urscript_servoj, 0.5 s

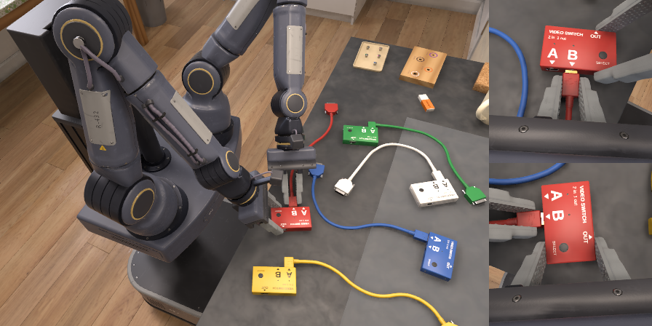R joints 96 -36 114 141 94 12 91, 357 -76 18, 47 18 -87, 38 -93 2, 55. L joints 13 34 35 132 52 -3 71, 375 -13 18, 27 -64 -72, -92 -39 0, 19. Torso joints 398. Camera 505 -470 767, -29 54 -79, 92 39 -8
servoj([1.6798, -0.6312, 1.9975, 2.4608, 1.6342, 0.2147, 1.5855]) # right
rq_move(128) # right
servoj([0.2271, 0.5849, 0.6121, 2.3043, 0.9114, -0.0533, 1.2428]) # left
rq_move(212) # left
set_torso([0.398])

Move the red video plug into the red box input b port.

servoj([1.6845, -0.6280, 2.0066, 2.4561, 1.6035, 0.2379, 1.5796]) # right
rq_move(151) # right
servoj([0.2266, 0.6318, 0.6488, 2.2819, 0.9060, -0.0970, 1.2477]) # left
rq_move(255) # left
